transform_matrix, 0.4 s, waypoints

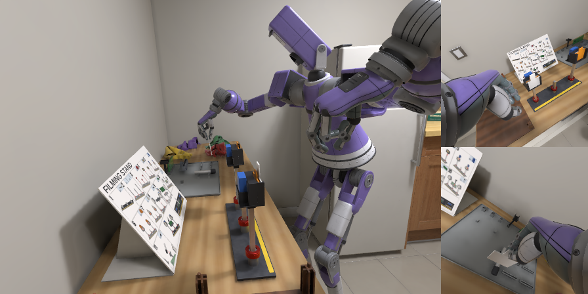R 440 -363 1026, -7 3 -100, 89 -45 -8, 0, tips 15 37 124, 24 50 125, 6 52 125, -10 43 56. L 532 452 1161, -13 -22 -97, -86 51 0, 13, tips 15 -33 124, 24 -60 126, 6 -61 125, -10 -40 66. Base. Camera 914 756 1283, -42 -87 -25, -89 45 -6
right matrix: 0.452 0.889 -0.074 0.440 0.892 -0.451 0.025 -0.363 -0.011 -0.077 -0.997 1.026; gripper: 0.000; thumb: 0.015 0.037 0.124; index: 0.024 0.050 0.125; middle: 0.006 0.052 0.125; ring: -0.010 0.043 0.056
left matrix: -0.489 -0.863 -0.131 0.532 -0.833 0.506 -0.223 0.452 0.259 0.000 -0.966 1.161; gripper: 0.013; thumb: 0.015 -0.033 0.124; index: 0.024 -0.060 0.126; middle: 0.006 -0.061 0.125; ring: -0.010 -0.040 0.066
base: 0.000 0.000 0.000

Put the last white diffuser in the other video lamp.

right matrix: 0.466 0.883 -0.063 0.459 0.885 -0.466 0.008 -0.215 -0.023 -0.059 -0.998 1.100; thumb: 0.017 0.051 0.120; index: 0.023 0.049 0.124; middle: 0.005 0.046 0.121
left matrix: -0.489 -0.863 -0.132 0.533 -0.833 0.506 -0.224 0.452 0.260 0.000 -0.966 1.160; gripper: 0.012; index: 0.024 -0.061 0.126
